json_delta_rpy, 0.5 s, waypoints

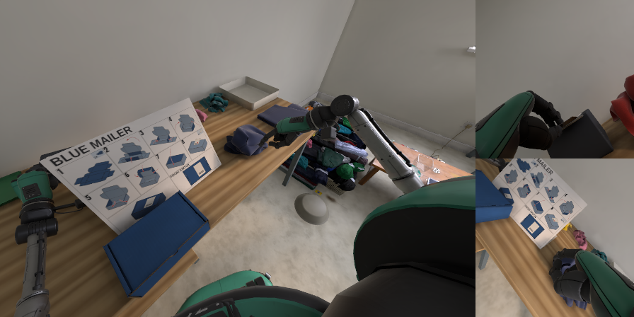R 437 -311 951, 6 6 -100, 70 71 8, 0, tips 33 78 94, 29 109 121, 5 40 64, -10 38 59, -22 38 55. L 658 451 863, 87 19 -46, -45 -9 -89, 0, tips 15 -44 123, 24 -53 125, 6 -54 125, -9 -40 60, -21 -39 54. Base. Head -20 42. Camera 117 -29 1328, 63 -25 -74, -34 -94 3

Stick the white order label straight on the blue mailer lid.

{"right": {"position": {"x": 0.2, "y": 0.7, "z": -0.6}, "thumb": {"thumb_x": 0.0, "thumb_y": -0.1, "thumb_z": 0.0}, "index": {"index_x": 0.0, "index_y": 0.2, "index_z": -0.1}, "middle": {"middle_x": 0.0, "middle_y": 0.0, "middle_z": -0.1}, "ring": {"ring_x": 0.0, "ring_y": 0.0, "ring_z": -0.1}, "little": {"little_x": 0.2, "little_y": 0.0, "little_z": 0.4}}, "left": {"position": {"x": 0.9, "y": 0.1, "z": 11.7}, "rotation": {"roll": -0.1, "pitch": 0.7, "yaw": 0.0}, "thumb": {"thumb_x": 5.8, "thumb_y": -37.6, "thumb_z": -24.3}, "index": {"index_x": -5.2, "index_y": 20.4, "index_z": -11.2}, "middle": {"middle_x": -1.6, "middle_y": 21.8, "middle_z": -14.2}, "ring": {"ring_x": -0.5, "ring_y": -1.4, "ring_z": -2.7}, "little": {"little_x": 0.1, "little_y": -0.9, "little_z": -1.6}}, "base": {"forward": 0.3, "left": 0.1, "turn_left": 0.0}}
